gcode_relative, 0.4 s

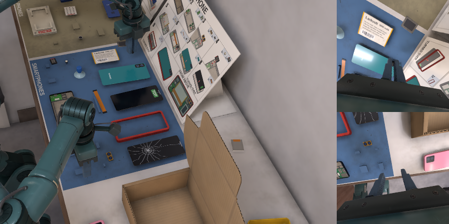R 328 -278 103, 0 -1 -100, 7 -100 1, 44. L 600 167 67, 0 0 -100, 98 22 0, 7. Base. Camera 210 -1015 1151, 28 60 -75, 94 -35 8

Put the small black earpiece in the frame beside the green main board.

T2 G91 G1 X-79.6 Y-65.1 Z1.9 A-0.1 B0.2 C-4.4 S6.8
